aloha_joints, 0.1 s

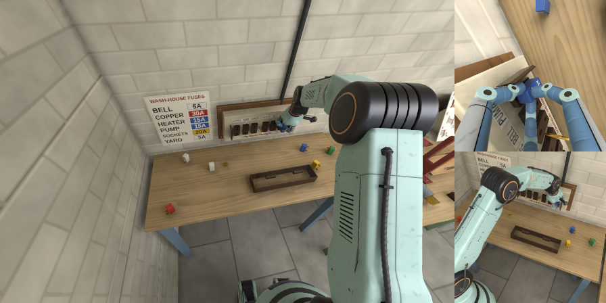R joints 10 37 77 2 33 -142, 681 -116 1007, 44 -7 -89, -58 74 -35, 15, tips 0 -17 145, 8 6 141, -16 10 145. Torso joints 286. Base. Head -3 48. Camera 47 206 1535, 67 -3 -74, -4 -100 0
[0.168, 0.643, 1.344, 0.041, 0.568, -2.481, 0.10, 0.000, -0.017, 0.145, 0.008, 0.006, 0.141, -0.016, 0.010, 0.145, 0.286, 0.000, 0.000, 0.000, -0.044, 0.842]

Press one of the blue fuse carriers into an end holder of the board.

[0.164, 0.660, 1.318, 0.038, 0.573, -2.475, 0.11, 0.000, 0.009, 0.129, -0.016, -0.009, 0.121, 0.018, -0.010, 0.118, 0.286, 0.000, 0.000, 0.000, -0.044, 0.842]
